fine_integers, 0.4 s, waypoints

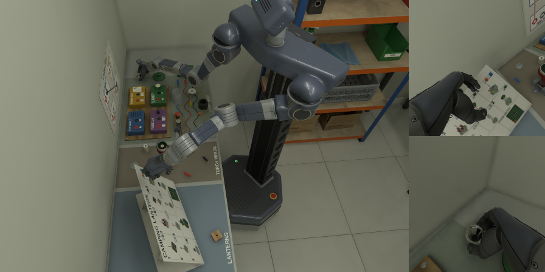R 240 -815 23, 45 -20 -87, -37 -93 3, 27, tips 15 17 124, 14 75 125, 6 44 67, -10 40 59, -21 40 54. L 615 -6 298, 0 0 -100, -79 61 0, 50, tips 15 -14 124, 24 -79 125, 6 -80 126, -10 -40 66, -21 -39 59. Base. Camera 871 578 1379, -38 -45 -81, -77 64 0
23994,-81470,2291,28776,-5360,7470,2728,1483,1738,12406,1437,7540,12520,649,4391,6683,-958,3982,5938,-2115,3982,5412,61460,-628,29805,13787,-28224,-28,5041,1540,-1395,12420,2390,-7913,12548,595,-7960,12552,-961,-3987,6613,-2122,-3911,5918,0,0,0

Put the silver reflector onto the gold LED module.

24315,-81087,5291,29290,-3971,7646,1301,1585,3208,12137,1612,6076,12245,649,4392,6319,-960,4084,5705,-2125,4107,5163,61444,-625,29822,13809,-28271,118,5030,1548,-1405,12422,2386,-7919,12545,592,-7966,12548,-965,-3978,6608,-2148,-3957,5876,42,-45,1
